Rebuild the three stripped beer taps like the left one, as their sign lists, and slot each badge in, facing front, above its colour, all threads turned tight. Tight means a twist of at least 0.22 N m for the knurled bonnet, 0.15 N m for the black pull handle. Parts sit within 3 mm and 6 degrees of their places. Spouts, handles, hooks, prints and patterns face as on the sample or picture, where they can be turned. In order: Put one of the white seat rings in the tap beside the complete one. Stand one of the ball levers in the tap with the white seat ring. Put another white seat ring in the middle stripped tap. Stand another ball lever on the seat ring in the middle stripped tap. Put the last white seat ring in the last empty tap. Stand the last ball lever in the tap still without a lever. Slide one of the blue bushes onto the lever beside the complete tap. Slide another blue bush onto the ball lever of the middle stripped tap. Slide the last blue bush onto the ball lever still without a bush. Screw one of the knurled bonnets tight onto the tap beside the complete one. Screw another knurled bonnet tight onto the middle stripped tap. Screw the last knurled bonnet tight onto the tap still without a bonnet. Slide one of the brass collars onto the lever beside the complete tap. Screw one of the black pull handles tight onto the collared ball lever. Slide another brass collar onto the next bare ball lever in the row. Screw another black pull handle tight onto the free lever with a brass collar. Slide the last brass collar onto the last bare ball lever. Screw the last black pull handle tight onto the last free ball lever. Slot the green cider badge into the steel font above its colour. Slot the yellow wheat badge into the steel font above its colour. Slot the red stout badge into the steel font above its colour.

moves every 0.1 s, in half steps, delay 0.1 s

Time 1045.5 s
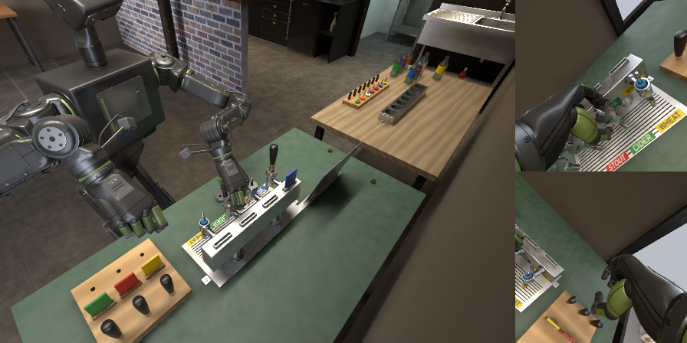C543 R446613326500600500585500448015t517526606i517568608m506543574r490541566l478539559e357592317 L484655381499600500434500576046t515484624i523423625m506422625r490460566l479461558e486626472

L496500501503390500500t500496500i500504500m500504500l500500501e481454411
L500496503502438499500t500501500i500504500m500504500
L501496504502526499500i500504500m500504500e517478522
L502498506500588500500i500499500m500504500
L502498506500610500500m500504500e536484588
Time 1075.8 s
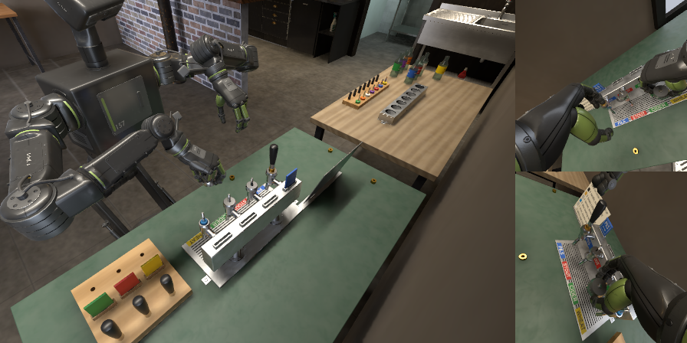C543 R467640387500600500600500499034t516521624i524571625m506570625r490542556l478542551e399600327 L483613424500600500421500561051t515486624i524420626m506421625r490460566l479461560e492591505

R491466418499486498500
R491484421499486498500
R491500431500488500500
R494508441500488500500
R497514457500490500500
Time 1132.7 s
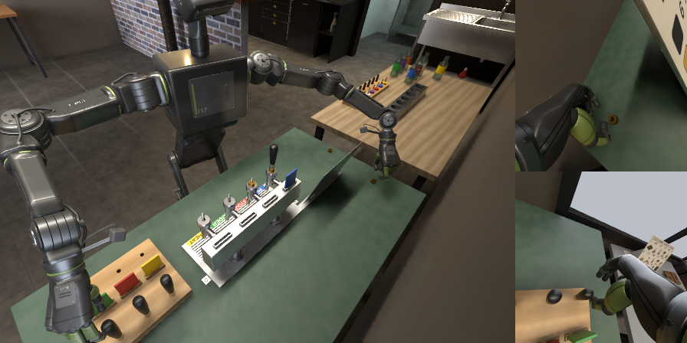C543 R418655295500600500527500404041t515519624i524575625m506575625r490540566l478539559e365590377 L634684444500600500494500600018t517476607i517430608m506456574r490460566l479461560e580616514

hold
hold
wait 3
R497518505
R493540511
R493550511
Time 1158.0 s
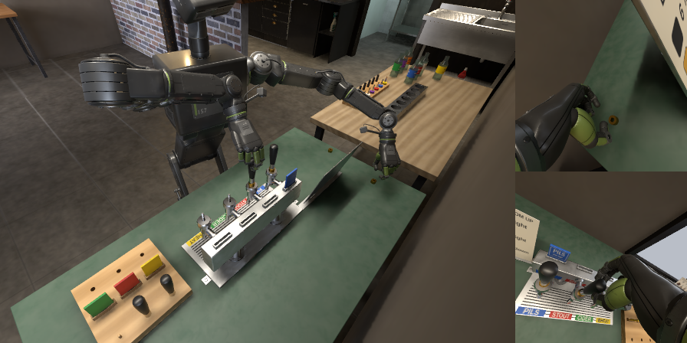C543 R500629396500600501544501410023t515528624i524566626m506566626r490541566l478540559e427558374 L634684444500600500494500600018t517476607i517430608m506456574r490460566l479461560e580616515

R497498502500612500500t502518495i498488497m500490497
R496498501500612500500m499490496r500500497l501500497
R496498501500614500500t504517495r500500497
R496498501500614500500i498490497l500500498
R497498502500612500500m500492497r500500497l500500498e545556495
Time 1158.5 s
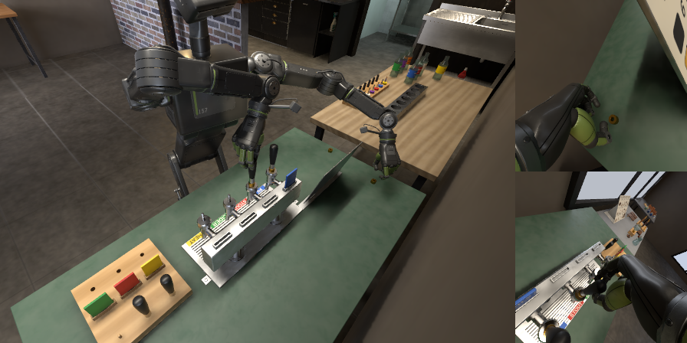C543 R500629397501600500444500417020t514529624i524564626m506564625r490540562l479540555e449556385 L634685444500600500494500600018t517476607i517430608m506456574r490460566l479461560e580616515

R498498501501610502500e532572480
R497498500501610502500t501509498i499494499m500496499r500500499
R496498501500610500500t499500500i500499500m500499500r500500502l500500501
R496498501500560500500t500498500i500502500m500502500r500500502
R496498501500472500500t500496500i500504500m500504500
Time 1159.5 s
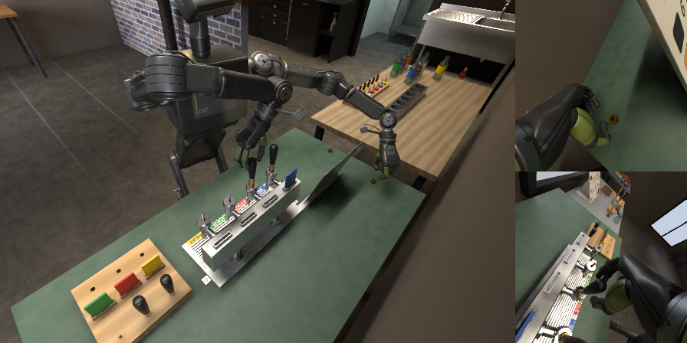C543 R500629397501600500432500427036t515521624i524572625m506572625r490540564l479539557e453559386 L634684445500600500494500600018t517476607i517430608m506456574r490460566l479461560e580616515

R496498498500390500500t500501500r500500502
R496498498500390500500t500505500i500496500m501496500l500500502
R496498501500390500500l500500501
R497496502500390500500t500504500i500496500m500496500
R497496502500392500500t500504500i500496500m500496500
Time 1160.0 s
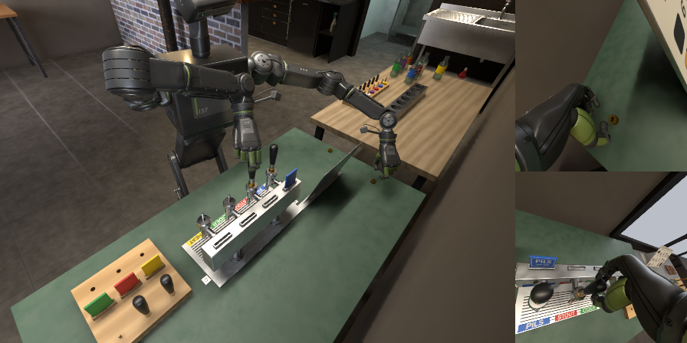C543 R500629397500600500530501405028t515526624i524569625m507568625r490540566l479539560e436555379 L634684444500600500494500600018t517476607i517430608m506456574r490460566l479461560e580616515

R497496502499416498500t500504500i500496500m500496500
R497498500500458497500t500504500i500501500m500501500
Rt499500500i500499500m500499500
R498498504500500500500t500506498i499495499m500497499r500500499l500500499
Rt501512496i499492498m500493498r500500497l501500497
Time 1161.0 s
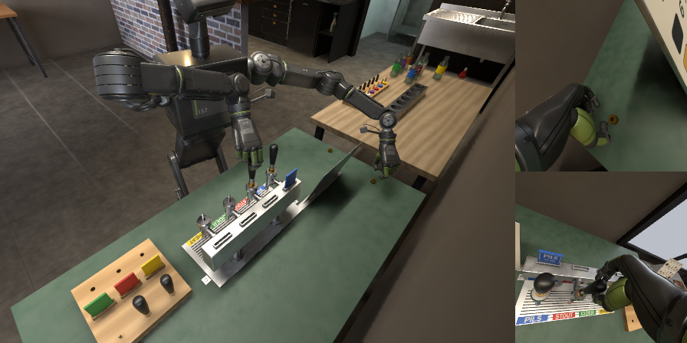C543 R500629397500600501525501403021t515530624i524566625m507566625r490540561l479540555e433556377 L634685445500600500494500600018t517476607i517430608m506456574r490460566l479461560e580616515

R496498501500612500500r500500497l500500498e579498542
R496500501498612501500
R497498500498610501500r500501498l500501498e556526520
R497498500500610500500e543562489
R494498499502610499500e530570479
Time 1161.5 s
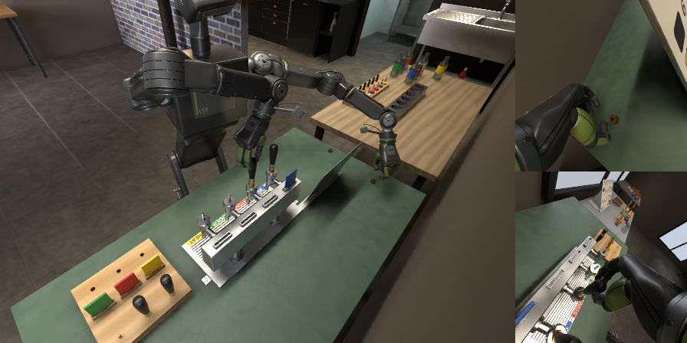C543 R500629397500600500428500431021t516530624i524566625m506565625r491541558l479540552e452558386 L634685445500600500494500600018t517476607i517430608m506456574r490460566l479461560e580616515

R494498499502610499500t501508498i499496499m500497499
R496498501500610500500t500501500i500501500m500501500r500499501l500499501 L496496501
R494498502498560501500t500498500i500503500m500503500
R494498502500472500500t500497500i500504500m500504500
R496500501500408497500t500497500i500504500m500505500
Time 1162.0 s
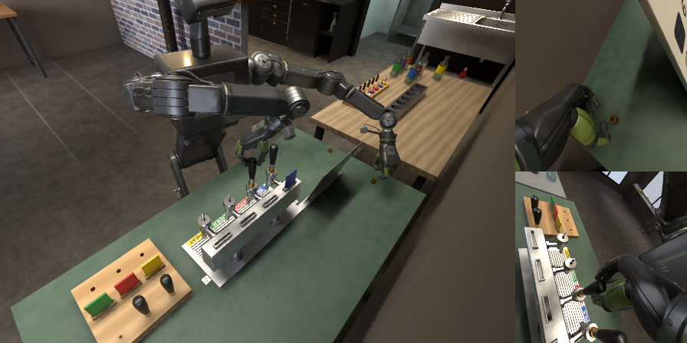C543 R500629397499600500400499499026t515526624i524568625m506567625r491540558l478540552e456569382 L634685444500600500494500600018t517476607i517430608m506456574r490460566l479461560e580616515

R497498500499390498500m500503500e495466514
R497498500499390498500t500498500e483434526
R496498501500390500500t500498500m500501500r500500503l500500503e471420531
R496498501500390500500i500501500r500500504l500499503e457444511
R496498501500390500500r500499503
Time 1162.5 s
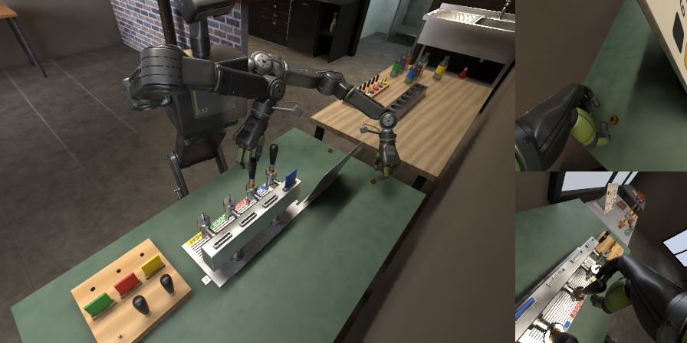C543 R500629397500600500448500414033t515523624i524571625m506571625r491540560l478540554e451556387 L634685445500600500494500600018t517476607i517430608m506456574r490460566l479461560e580616515

R496498501500390500500t500505500i500496500m501496500r499500505l501500505e435508457
R496496498500390500500
R497498500500390500500i499495500
R497498502499390498500t500504500i499495500m500496500l500500501e403528454
R497498502499440498500t499504500i499500500
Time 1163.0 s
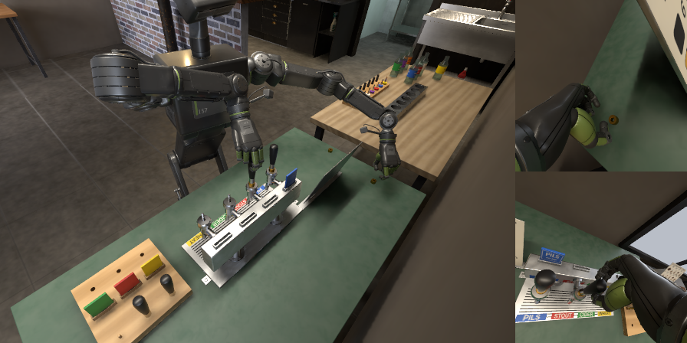C543 R500629397499600500549500413025t516527624i524567625m507567625r490540566l479539559e431557376 L634685444500600500494500600018t517476607i517430608m506456574r490460566l479461560e580616515

R497498502500528500500t499501500i500501500m500501500
R500498503501590502500t500505499i500495499m500498499l500500499
R501498502500610500500t501511497i499491498m499494498r500500497l500500497
R498500501500612500500t503516495i499489497m499491497l501500497e590490547
R496498501500612500500r500500497
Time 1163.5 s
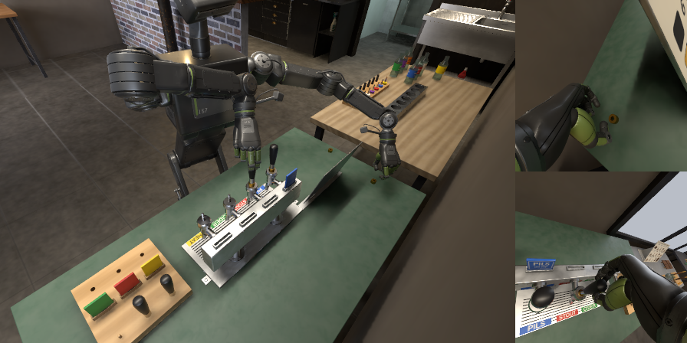C543 R500629397500600500504500400022t513530624i524566625m506566625r490540564l479539558e438556379 L634685445500600500494500600018t517476607i517430608m506456574r490460566l479461560e580616515

R494498499500612500500t504516495i499490497m500492497r500500497l501501498
R497498500500612500500l501500498
R497498500500610500500r500500497l500500498e543558494
R497498500500610500500r500501497l500500498e531574478
R494496499500610500500t501508498i499495499m500497499r500500499l500500499
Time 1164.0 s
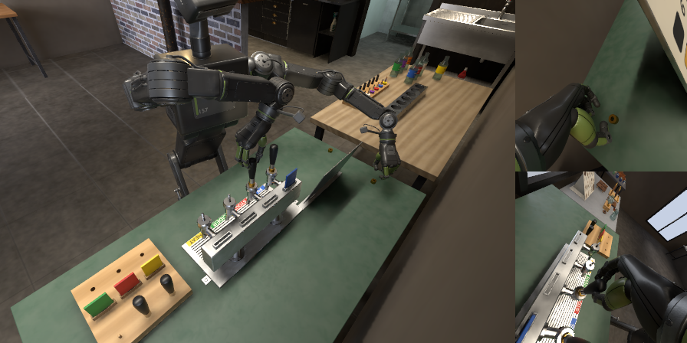C543 R500629397500600500415501447021t515530624i525566625m506565624r490540560l479540554e454562385 L634685445500600500494500600018t517476607i517430608m506456574r490460566l479461560e580616515

R494498499498610501500t499500500i500501500m500500501r500500502l500500501
R496498501500560500500t500498500i500503500m500502500
R496498501500472500500t501497500i500505500m500505500
R494498502499410498500t501495500i500505500m500506500r500500502l501500502
R497498502499390498500t501495500r500500502l500500502e495466514
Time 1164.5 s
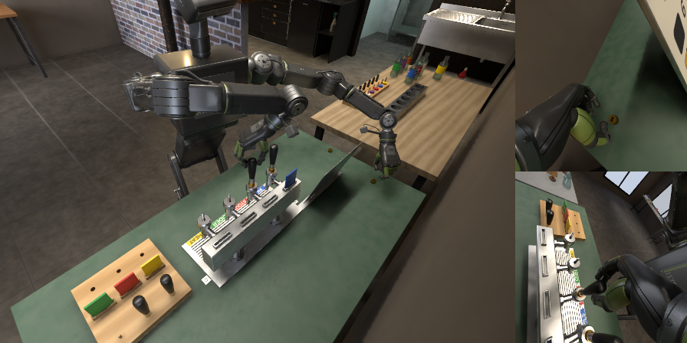C543 R500629397500600500402500481029t515525625i525569625m506568625r490540561l478540555e456568382 L634684444500600500494500600018t517476607i517430608m506456574r490460566l479461560e580616515

R498498501500390500500t500497500i499501500r500500502l501499502e481434525
R497498500500390500500r500500502l500500502e469420529
R494498499500390500500r500500502l500500502e456444509
R494498499500390500500
R496498501500390500500t500506500i500496500m500495500r500501502l500500501e434506458
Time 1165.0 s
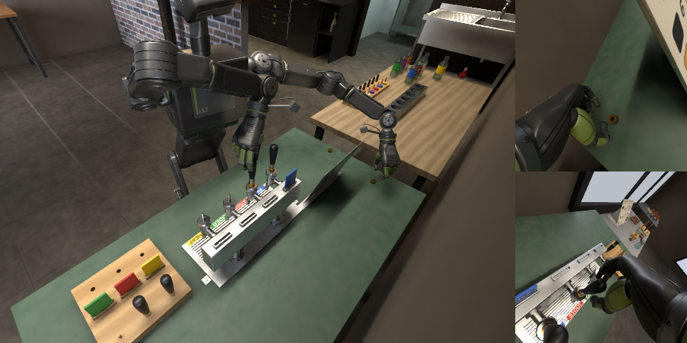C543 R500629397500600500468500405035t515522624i524571625m506571625r490540565l478539559e449554386 L634685445500600500494500600018t517476607i517430608m506456574r490460566l479461560e580616515

R497498500500390500500
R497498500500390500500t500505500i500496500m500495500
R497496502500390500500t500505500i500496500m500495500
R497496502499440498500i500495500m500495500
R497498502499530498500t500505500i500501500m500500499e530486515
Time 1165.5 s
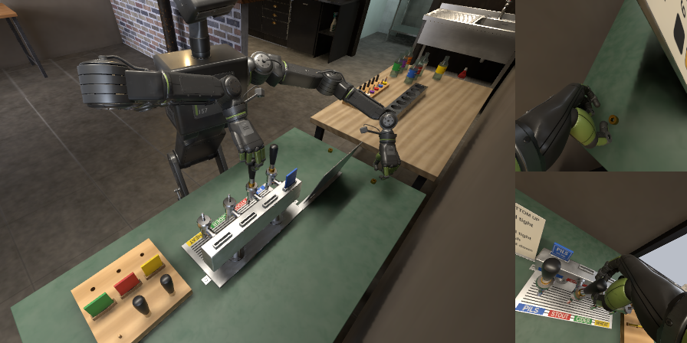C543 R500629396500600500562500422023t515528625i524567626m506566626r490541566l478539559e426559374 L634684444500600500494500600018t517476607i517430608m506456574r490460566l479461560e580616515

R498500504501590502500t500505498i499497499m500497498r500500499
R500500503501610502500t501512496i499494498m500494497r500500497l501500498
R498498501500612500500t502516494i498490497m500490496
R496498498500612500500r500500497l501501497e579498542
R496498498498612501500t503515496r500500497
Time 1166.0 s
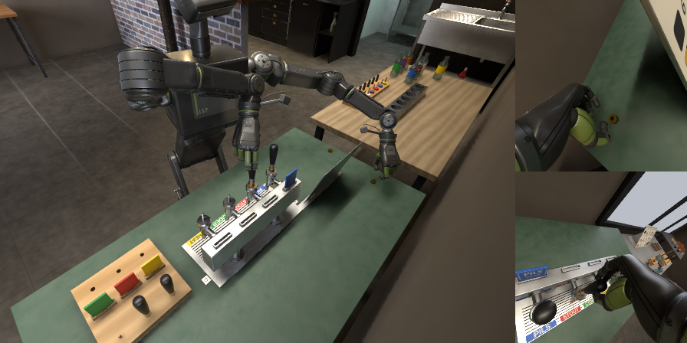C543 R500630397500600501472501404021t514530624i524566625m507566625r490540563l479540557e446556384 L634685444500600500494500600018t517476607i517430608m506456574r490460566l479461560e580616515

R496498501498610501500m499491497r500500497l500500498e556526520
R496496501500612500500t503516495i499492498r500500497l500500498e544562491
R496496501500612500500e530572479
R494498499500610500500t501508498i499496499m500496499r500500499
R496498501500610500500t499500500i499500500m501501500r500500501l500500501
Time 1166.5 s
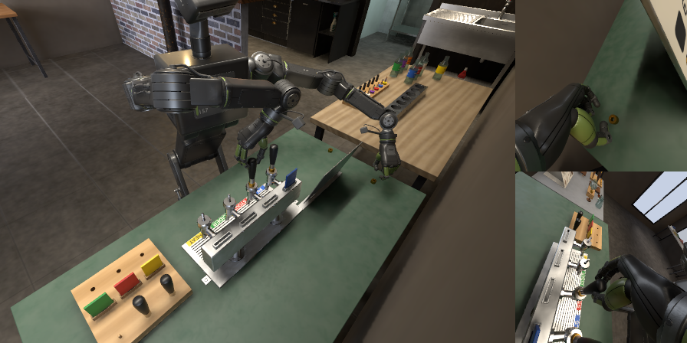C543 R500630397500600500406500466021t515529624i524566625m506564625r490540560l479540554e455566383 L634685444500600500494500600018t517476607i517430608m506456574r490460566l479461560e580616515

R494496502500586500500t500498500i500503500m501503500e500504497
R496496501500540500500t500497500i500505500m500505500
Rt500495500i500505500m500506500r500500502l500500502
R497500500t501495500i500503500l501499502
Rt500497500r500500503l501499503
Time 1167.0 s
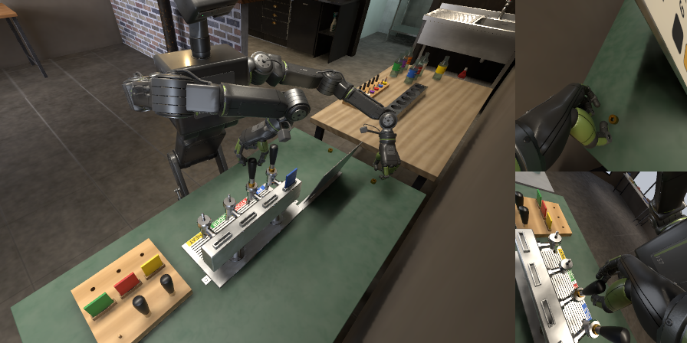C543 R500629397500600500401500515032t515524624i523571625m506570625r490540562l479540556e455568382 L634684445500600500494500600018t517476607i517430608m506456574r490460566l479461560e580616515

Rt500499500
R496498501500492500500r500500502l500500502
R496498501499454498500r500500502
R496498501499412498500
R497498502500394500500
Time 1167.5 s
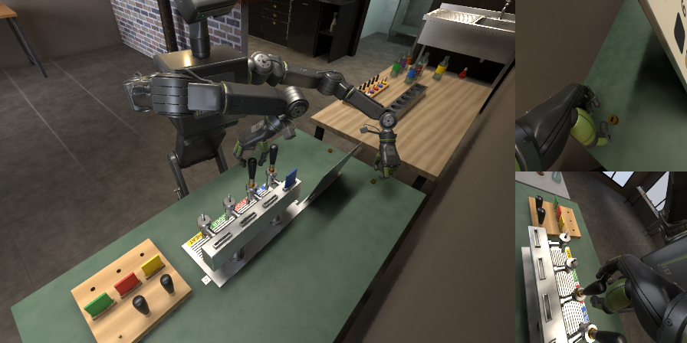C543 R500630397500600500400500490035t515521624i524572625m506571625r491540566l479539559e455568383 L634685444500600500494500600018t517476607i517430608m506456574r490460566l479461560e580616515

R497498502500392500500e490458516
R496498501499390498500e477428526
R494498499500390500500e464442513
R496498501500390500500
R497498500500390500500t500505500i500496500m500496500
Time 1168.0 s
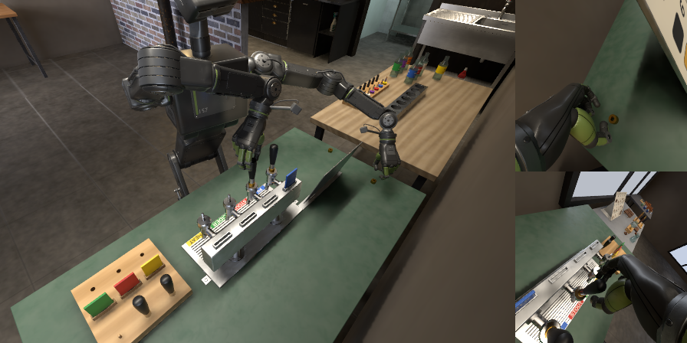C543 R500630397500600500458500409035t515521624i524572625m506571625r491540566l479539559e450556386 L634685445500600500494500600018t517476607i517430608m506456574r490460566l479461560e580616515

R497498500500392500500e430498463
R496498501500392500500t500505500i500496500m500496500
R497496502500390500500t500505500i500496500m500496500
R497496502500404500500t500504500i500501500m500496500
R497498502500482500500t500504500i500501500m500501500e485504494
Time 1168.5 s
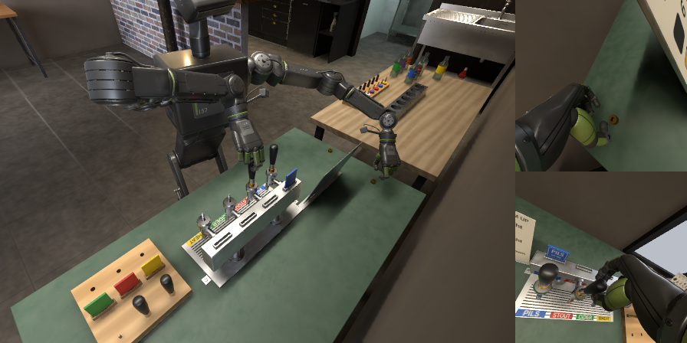C543 R500629397499600500556500417024t515528625i524568625m506567625r491540566l479539559e429558375 L634685444500600500494500600018t517476607i517430608m506456574r490460566l479461560e580616515

R497500502500564500500t500503499i500497499m500499499
R500500503500604500500t500508497i499493498m500495498r500500498l500500499
R501498502500612500500t502514496i499490498m500492498r500500497l500500497e597486549
R497498500498614501500t503515495i499490498m499491497l501500497
R494498499498614501500t504515496r500500497
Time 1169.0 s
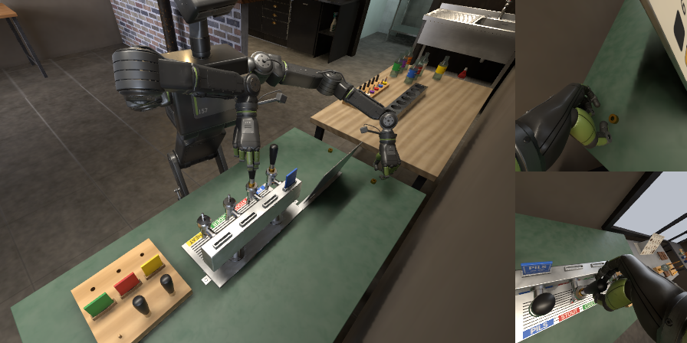C543 R500630397500600501494501400021t513531624i524567625m506566625r491540564l479539557e440556380 L634685445500600500494500600018t517476607i517430608m506456574r490460566l479461560e580616515

R496498501500614500500r500500497l501501498
R497496500500612500500i498492498m500494498l500500498e551542506
R497496500500610500500r499500497l500500498e539570485
R494498499500610500500t502512497i499494499m500496499r500500498
R494498499500610500500t501504499i500498499m500498499r500500501l500501500
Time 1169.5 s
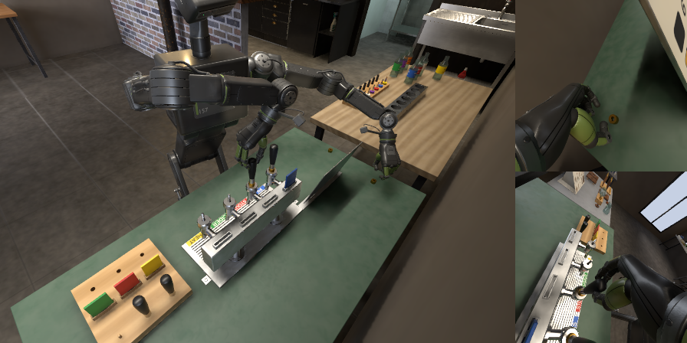C543 R500630397500600500410500456021t515530624i524566625m506565625r490540560l479539554e455564384 L634685444500600500494500600018t517476607i517430608m506456574r490460566l479461560e580616515

R494496502498596501500t500499500i500501500m500501500l500500501
R494498502500518500500t500498500i500504500m500504500
R494498499500434500500t500496500i500506500m500506500
R496498501499396498500t501495499i500504500m500505500r500500502l500500502e500482510
R497498502499388498500t501495499m500503500r500500503l501499502e488454517
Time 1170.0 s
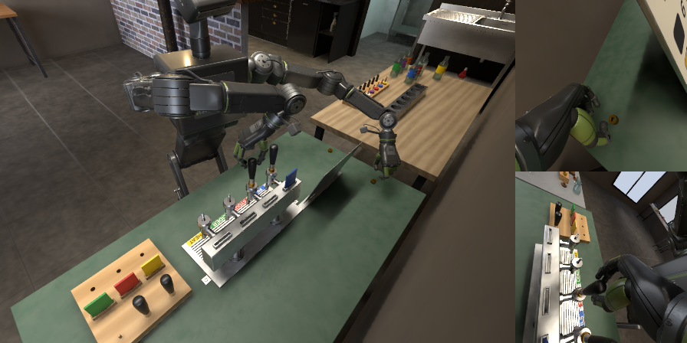C543 R500630397500600500404500471030t514525625i524571625m506569625r491540561l479540555e456568383 L634685444500600500494500600018t517476607i517430608m506456574r490460566l479461560e580616515

R498498501500388500500t501497500m500502500r500501503l501499503e475422530
R497498500500390500500r500500502l500500502e463428521
R494498499500390500500r499500502l500500502
R494498499500390500500t500505500i499496500m501496500l500500502e441486473
R497498500500390500500
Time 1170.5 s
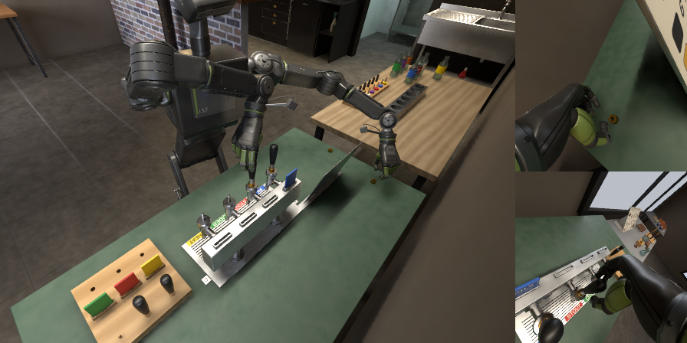C543 R500630397500600500478500402035t515521624i524571625m506572625r490540565l479539559e447554385 L634685445500600500494500600018t517476607i517430608m506456574r490460566l479461560e580616515

R497498502500390500500t500505500i500496500m500496500
R497498502502390499500t500504500i500496500m500496500e407522453
R497496502502404499500t500504500i500501500m500496500
R497498502499484498500t500504500i500501500m500501500
R498498504500566500500t500504500
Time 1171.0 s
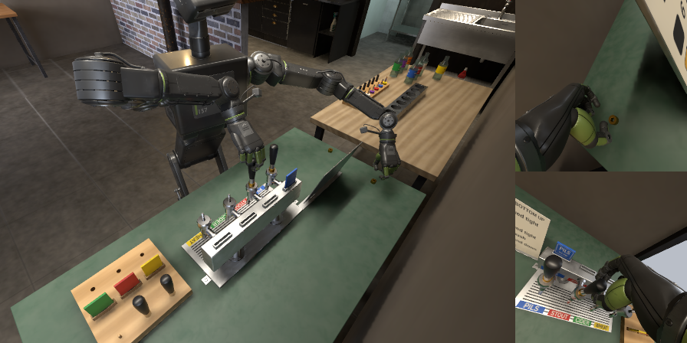C543 R500630396500600501563501422024t516528624i524569626m506567625r490540566l479539560e424557374 L634684444500600500494500600018t517476607i517430608m506456574r490460566l479461560e580616515

R501498504498604501500t500501499i500497499m500498499e597474549
R500498500498612501500t501507498i499493499m500494499r500500498l500501498
R496498498498612501500t502513496i499491498m500490497r500500497l501500497
R493498498500612500500t502515495m499489496l501500497
R493498501500614500500t502515495i499493498r500500497l501501497
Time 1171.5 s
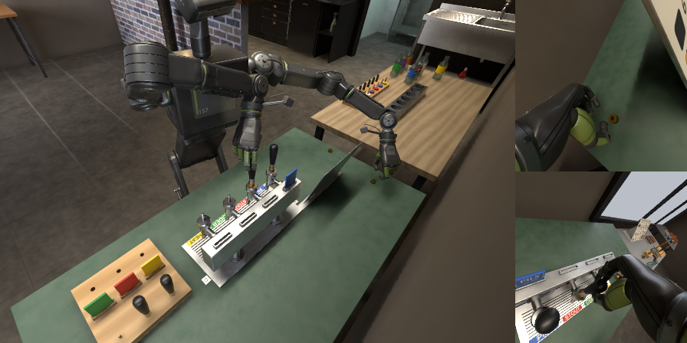C543 R500630397500600500473500404021t515530624i524566625m507567625r490540564l479539557e444554384 L634685445500600500494500600018t517476607i517430608m506456574r490460566l479461560e580616515

R494498502500612500500t501516495m499491497r500500497l501500497e551552501
R494498502501610502500l500500498e538578478
R494498502501608502500t500512497i499495499m500494498r500500498l500500499e525566480
R494498502501610502500t500504499i500498500m500498499r500500501l500501500
R492496503500596500500t500499500i500501500m500501500l500500501e503512495
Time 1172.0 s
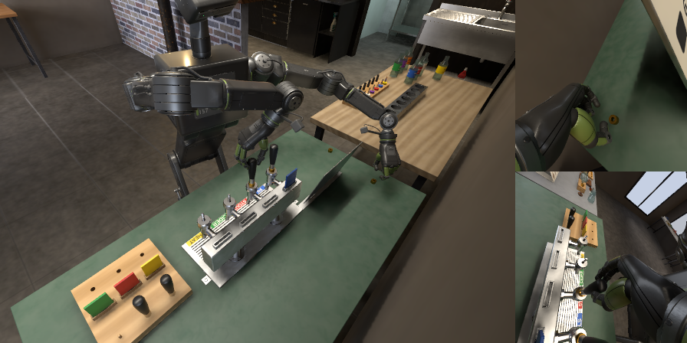C543 R501630397500600500403500475021t517529624i524566625m506565625r490540560l479540554e456567383 L634685444500600500494500600018t517476607i517430608m506456574r490460566l479461560e580616515

R492498503500518500500t500498500i500504500m500504500e503504500
R496498501500434500500t500497500i500505500m500506500
R497498502500396500500i500503500e502486509
R497498502500390500500m500502500e490454516
R497500500500390500500t499499500m500501500r500500502l501500502e475422530
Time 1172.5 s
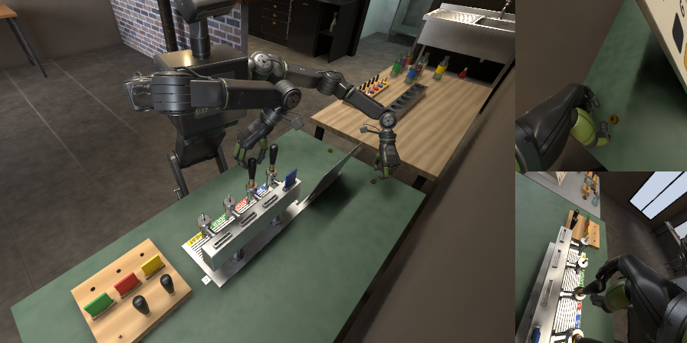C543 R500630397500600500413500451031t517525624i524570625m506571625r490540562l478539555e456567383 L634684445500600500494500600018t517476607i517430608m506456574r490460566l479461560e580616515

R496498498500390500500t499498500i500501500e462428522
R494496499500388500500t499498500r500501503l500500502
R496498501500390500500t499505500i500496500m500496500r500501503l500500503
R497498500502390499500t499505500r500500502e430498463
R497498500502390499500i500496500m500496500
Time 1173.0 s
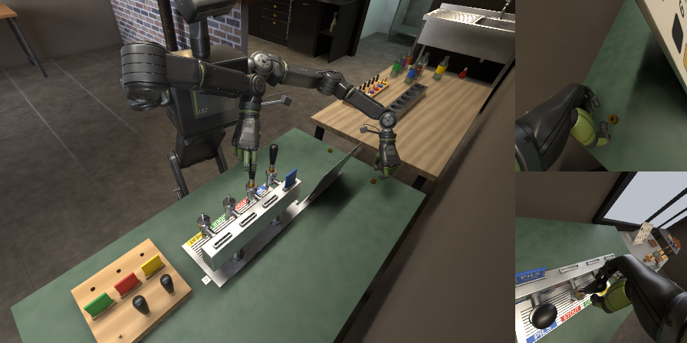C543 R500630397500600500498500400028t515526624i524569625m506569625r490540565l479539559e443554383 L634684444500600500494500600018t517476607i517430608m506456574r490460566l479461560e580616515

R496498501500390500500t500504500i500501500m500496500
R495498504499398498500t500504500m500496500e408530458
R497496502499436498500t500504500m500501500
R498496504500478500500t500504499i499496500m500498499l500500499
Rt500510497i499492499m500494498r500500497l500500497
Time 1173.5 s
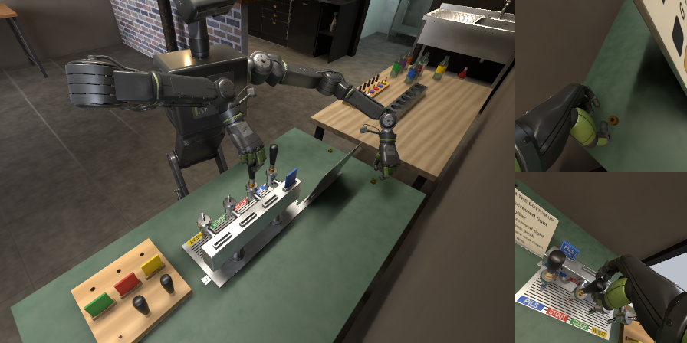C543 R499630397500600500571500430024t516530625i524570625m506567625r490540566l479539560e421558373 L634684444500600500494500600018t517476607i517430608m506456574r490460566l479461560e580616515

R500498503t501515495i499490498m500490497l501500497
R498498501502508499500r500500497
R497498502502548499500t502516495i499491498m500490497r500500497l501501498
R497498502500590500500t503516495l501500498
R498500501498608501500m500490496r500500497l500500498e602474549
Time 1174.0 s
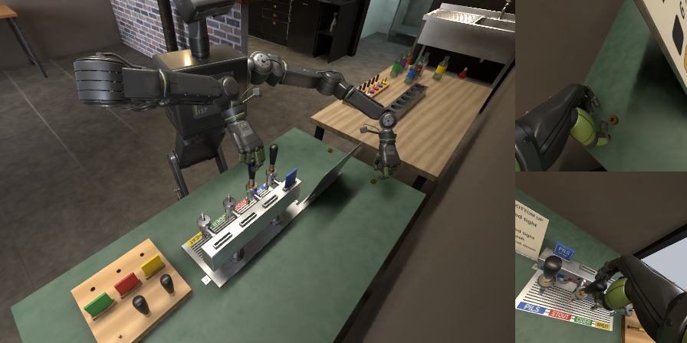C543 R500630397500600501553500415021t514531624i524567626m506566625r490540562l479540556e425557374 L634684444500600500494500600018t517476607i517430608m506456574r490460566l479461560e580616515

R498500501498612501500r500500497l500500498
R496498501500614500500
R494498499500614500500r500501498l500501498
R494500499500612503500
R496498501501612502500e551552501
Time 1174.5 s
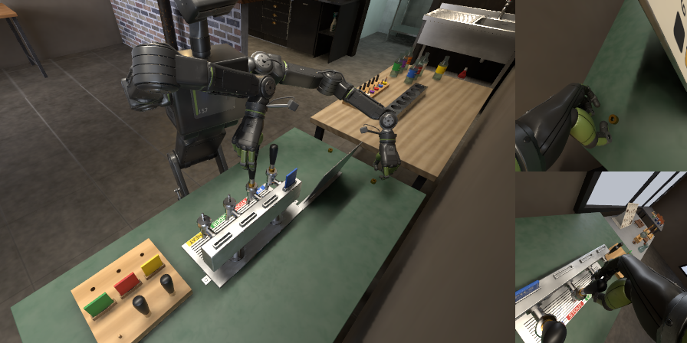C543 R500630397501600500453501411021t516530624i524566626m506565625r490540558l479540553e448555385 L634685444500600500494500600018t517476607i517430608m506456574r490460566l479461560e580616515

R496498501500612500500r499501499l500501499e538578478
R494498499500610500500t501513496i499494498m500493498e525566480
R494498502500610500500t500504499i499498499m500498499r500500499
R492498503500594500500t501500500i500502500m500501500r501499501l500499501e503510498
R494498502500518500500t501498500i500504500m500504500e504502502
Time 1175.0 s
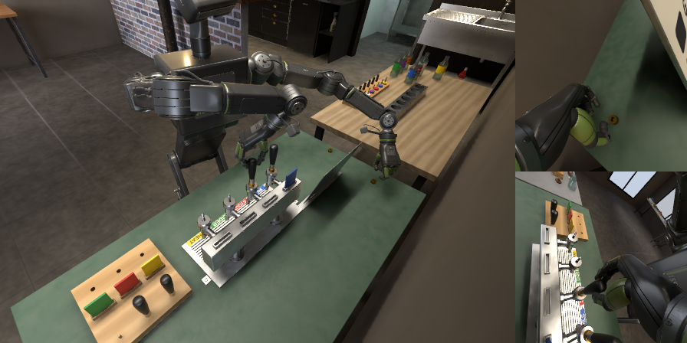C543 R500630397500600500400500495022t514529624i524566625m506565625r490541557l478542552e456569382 L634685444500600500494500600018t517476607i517430608m506456574r490460566l479461560e580616515

R494498499500436500500t502496500i500506501m500507501
R496498501500396500500t502494499i500505500r500500503l500500502e502484509
R497498500499388498500t500495500i500502500m500503500r499499504e491454517
R497498500499388498500t500497500i499500500l501499505e476422531
R496498501500390500500t499500500r499501504e464430523
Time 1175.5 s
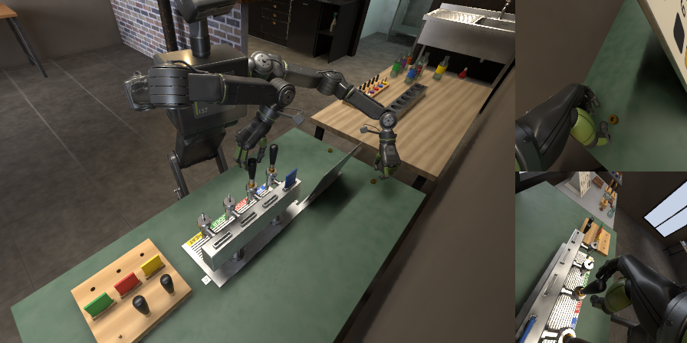C543 R500630397500600500425500434035t516521624i524572625m506572625r490540561l478541554e454564384 L634685444500600500494500600018t517476607i517430608m506456574r490460566l479461560e580616515

R496498501500390500500r500501504l501499504
R496498501500390500500t500505500i500494500m500495500r500501504e442486474
R496498498500392500500r500500502
R497498500500390500500t500504500i500494499m500495500l500500501
R497498502502390499500t500504500i500499499m500495500e407520453
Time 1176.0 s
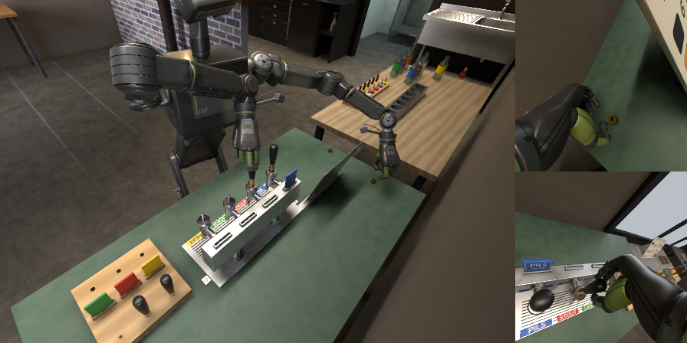C543 R500630397500600500519500402027t515525624i524568626m506567625r490540566l479539559e439554381 L634685444500600500494500600018t517476607i517430608m506456574r490460566l479461560e580616515

R497496502500398497500t500504500m500498500
R497496505499436498500t500504500m500501500
R499496506499478498500t500504500i499500500
R501498504500496500500t500504500
R500498503t500502500i500498500m500497499
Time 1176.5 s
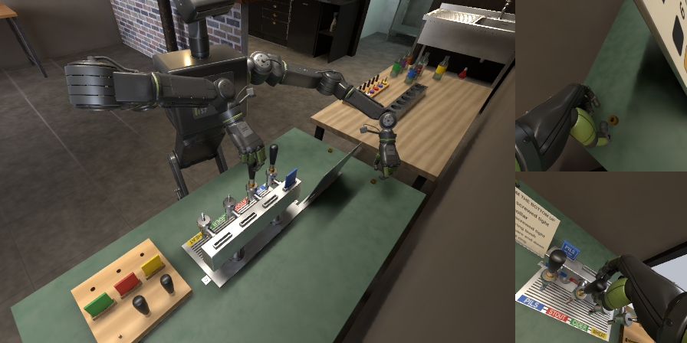C543 R500630397500600500572499430024t515530625i523569625m506568626r490540566l479539560e421559373 L634684444500600500494500600018t517476607i517430608m506456574r490460566l479461560e580616515

Rt501508498i500495499m500493498r500500498l500500498
R498498501502508499500t502515495i500492498m500489496r500500497
R497498502502534499500t504525490i499488496m500485494r500500497l501500497
R497498502501560502500t504529488i498486496m499484493r500500497
R498498501500574503500m499483493r500500497l501501498
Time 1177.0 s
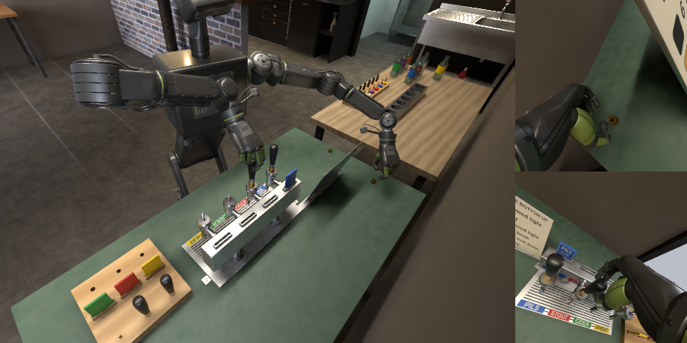C543 R500630397500600500560500420020t514532624i524567625m507567626r490540563l479539557e423558373 L634684444500600500494500600018t517476607i517430608m506456574r490460566l479461560e580616515

R498498501498576501500t505527488r500500497l500500498e572480537
R494498499500576500500t507528488r500500497l500500498
R493498501500572500500t509528488l500500498
R493498501500554500500t510528488r500501497l500501498
R493498501501536502500
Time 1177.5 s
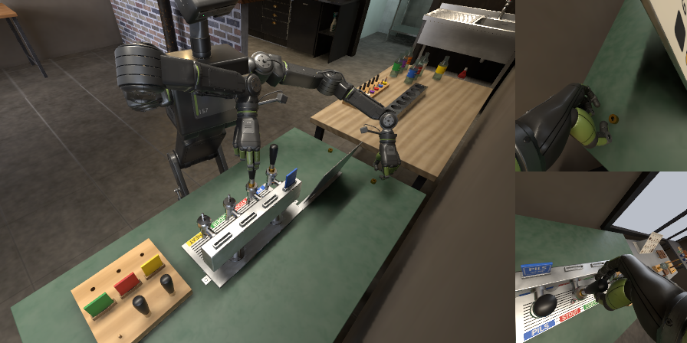C543 R501630397501600500498500400019t510532623i524566625m507567626r490540559l479540554e441554382 L634685444500600500494500600018t517476607i517430608m506456574r490460566l479461560e580616515

R494498502500490500500t512528488l500501498
hold
Rt512528488r500501499l500501499
hold
hold
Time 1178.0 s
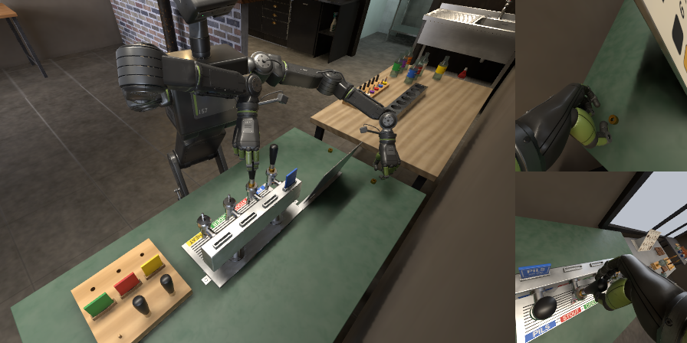C543 R500630397501600500499500400020t512532624i524566625m506567626r490541557l478541551e442554382 L634684444500600500494500600018t517476607i517430608m506456574r490460566l479461560e580616515

Rt507519494i498492498m499488496 L497512502
Rt502504499i499498499m500497499 L495528504
Rt500498500i500501500m500501500 L495536504
R496496501t500497500i500503500m500503500 L497538502
Rt501492500i500506500m500506500r500499501l500499501 L497534502
